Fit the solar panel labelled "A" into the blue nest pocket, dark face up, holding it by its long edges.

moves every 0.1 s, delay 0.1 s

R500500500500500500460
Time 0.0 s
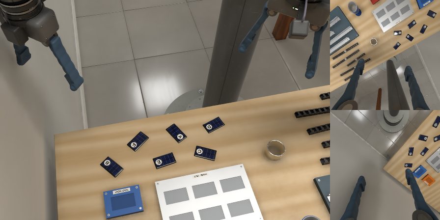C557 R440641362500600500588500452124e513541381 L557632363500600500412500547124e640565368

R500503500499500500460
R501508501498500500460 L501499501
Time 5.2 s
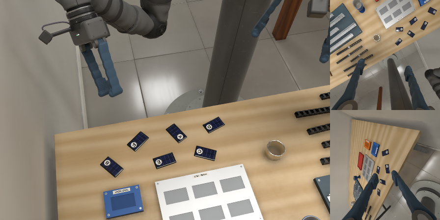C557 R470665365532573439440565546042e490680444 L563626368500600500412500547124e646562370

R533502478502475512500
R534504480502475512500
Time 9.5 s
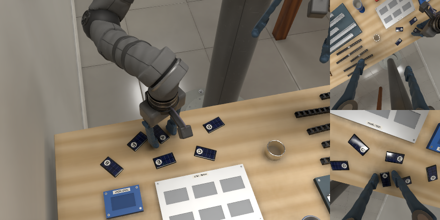C557 R499693352500600500423500436042e459659418 L563626368500600500412500547124e646562370

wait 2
R500502500500500500490
R500502500500500500490
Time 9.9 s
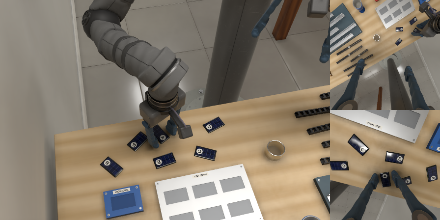C557 R499693352500600500423500436041e459659418 L563626368500600500412500547124e646562370

R500502500500500500490
hold
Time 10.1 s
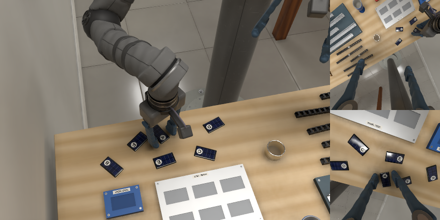C557 R499694352500600500423500436034e459659418 L563626368500600500412500547124e646562370

R501502500500500500492
hold
hold
R500502500500500500490
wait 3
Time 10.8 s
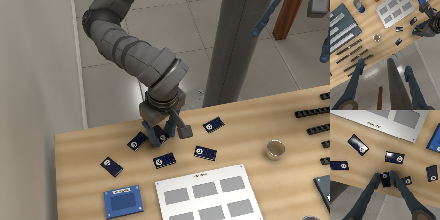C557 R499694352500600500423500436032e459659418 L563626368500600500412500547124e646562370

hold
hold
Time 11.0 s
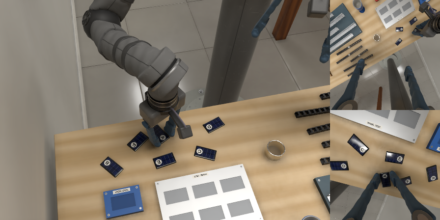C557 R499694352500600500423500436024e459659418 L563626368500600500412500547124e646562370

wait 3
R501502501500502500500
R501502501500504500503
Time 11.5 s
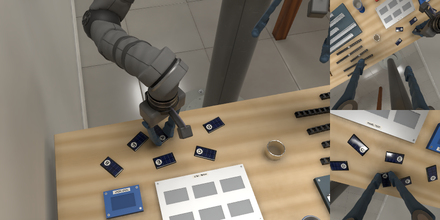C557 R499694352500600500423500436022e459659418 L563626368500600500412500547124e646562370

R501502501500507500500
R502502502501510500500
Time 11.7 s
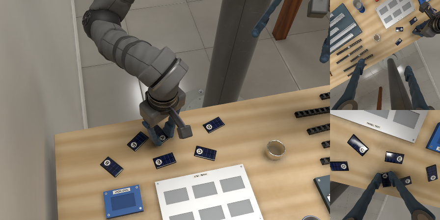C557 R499694352500600500422500438023e459659418 L563626368500600500412500547124e646562370

R502502502501515500500
R502502503501519499500
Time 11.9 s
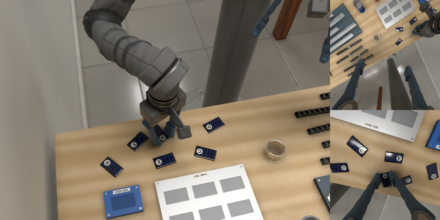C557 R500694352500600500419499441025e459660418 L563626368500600500412500547124e646562370

R503502505500522499500
R504502506500523500500
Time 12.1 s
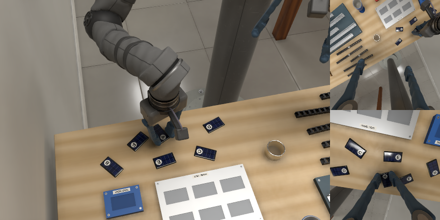C557 R500694352500600500415500448025e460660418 L563626368500600500412500547124e646562370

R505502509500522500500
R506502511500521500500
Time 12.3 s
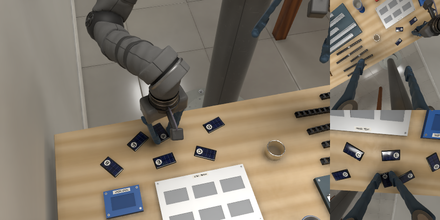C557 R500693353500600500409500459025e461661419 L563626368500600500412500547124e646562370

R505502514500518500500
R504503516501514499500
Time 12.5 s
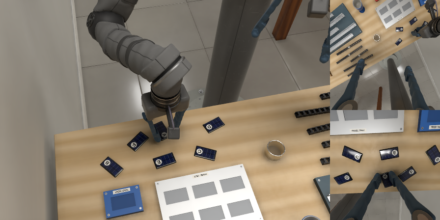C557 R501693354500600500405499469025e461662420 L563626368500600500412500547124e646562370

R503503517501510499500
R501503517501507499500
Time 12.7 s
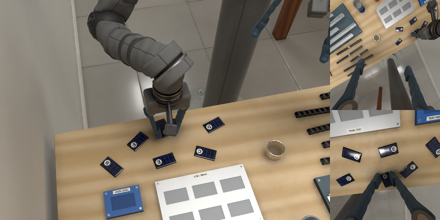C557 R502693356499600499403499478025e461662421 L563626368500600500412500547124e646562370

R500503517
R499503518
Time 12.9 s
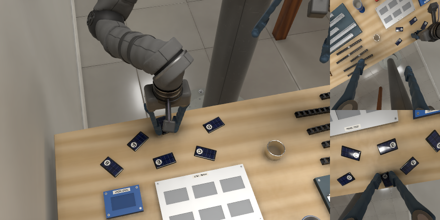C557 R502693359500600500402500482025e461663423 L563626368500600500412500547124e646562370

R499503516
R498503513
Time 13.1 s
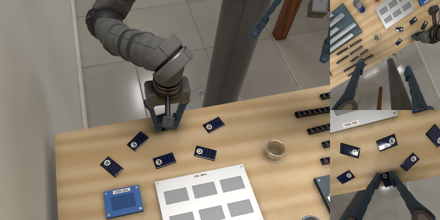C557 R502693361500600500401500483025e459663424 L563626368500600500412500547124e646562370

hold
hold
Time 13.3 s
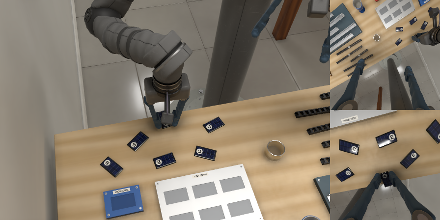C557 R502693363500600500401500483025e458663426 L563626368500600500412500547124e646562370

hold
hold
